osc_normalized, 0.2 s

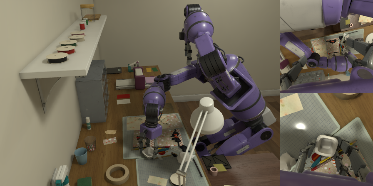R 577 312 40, 7 6 -100, 63 -78 0, 67. L 329 109 473, -2 0 -100, 0 100 0, 128. Camera 681 1264 869, -6 -89 -45, -100 8 -3

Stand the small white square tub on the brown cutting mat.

[0.001, -0.008, 0.028, 0.000, 0.000, 0.000, -0.01, 0.000, 0.000, 0.000, 0.000, 0.000, 0.000, -1.00]
